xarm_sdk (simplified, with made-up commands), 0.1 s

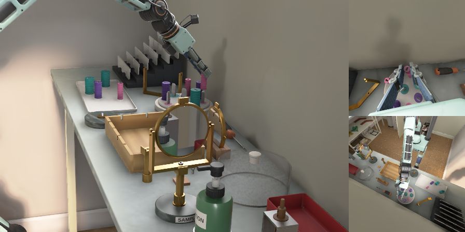R 783 190 160, 65 14 -75, 21 -98 0, 19. Base. Camera 190 -1550 678, 26 90 -35, 96 -26 3
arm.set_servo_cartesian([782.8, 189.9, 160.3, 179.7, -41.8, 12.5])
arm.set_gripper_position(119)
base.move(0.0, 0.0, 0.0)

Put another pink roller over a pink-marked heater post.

arm.set_servo_cartesian([782.4, 188.9, 155.3, 179.7, -41.8, 12.5])
arm.set_gripper_position(60)
